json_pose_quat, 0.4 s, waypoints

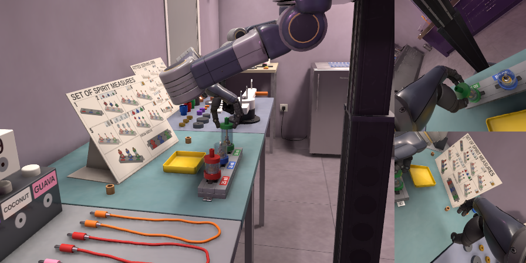R 393 -268 183, 0 0 -100, 82 57 0, 53, tips 15 13 124, 24 80 125, 6 81 125, -10 40 66, -22 39 59. L 300 -35 125, -1 0 -100, 99 13 -1, 36, tips 15 -21 124, 24 -72 125, 6 -72 125, -10 -43 56, -22 -42 51. Base. Camera 98 1115 447, 24 -93 -28, -97 -24 -4
{"right": {"position": [0.393, -0.268, 0.183], "rotation": [0.001, -0.465, -0.886, -0.002], "gripper": 0.053, "thumb": [0.015, 0.013, 0.124], "index": [0.024, 0.080, 0.125], "middle": [0.006, 0.081, 0.125], "ring": [-0.010, 0.040, 0.066], "little": [-0.022, 0.039, 0.059]}, "left": {"position": [0.300, -0.035, 0.125], "rotation": [0.002, -0.658, -0.753, 0.002], "gripper": 0.036, "thumb": [0.015, -0.021, 0.124], "index": [0.024, -0.072, 0.125], "middle": [0.006, -0.072, 0.125], "ring": [-0.010, -0.043, 0.056], "little": [-0.022, -0.042, 0.051]}, "base": [0.000, 0.000, 0.000]}

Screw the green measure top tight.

{"right": {"thumb": [0.015, 0.012, 0.124], "index": [0.024, 0.081, 0.125], "little": [-0.021, 0.039, 0.059]}, "left": {"position": [0.300, -0.034, 0.125], "rotation": [0.000, -0.674, -0.739, -0.001], "gripper": 0.021, "thumb": [0.014, -0.032, 0.122], "index": [0.023, -0.067, 0.124], "middle": [0.006, -0.066, 0.124], "ring": [-0.011, -0.043, 0.055], "little": [-0.021, -0.042, 0.051]}}
